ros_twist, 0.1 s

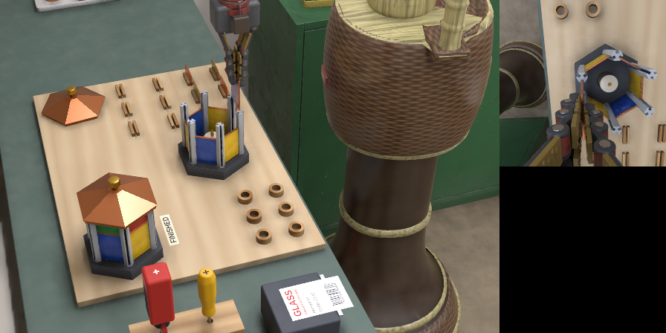R 438 215 1131, 0 0 -100, 98 20 0, 2. Base. Camera 564 1667 2111, -8 -76 -65, -99 11 0

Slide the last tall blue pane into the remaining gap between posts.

twist: {linear: {x: 0.002, y: 0.002, z: -0.019}, angular: {x: 0.00, y: 0.00, z: 0.00}}
gripper: {position: 0.000}
cmd_vel: {linear: {x: 0.000, y: 0.000}, angular: {z: 0.00}}
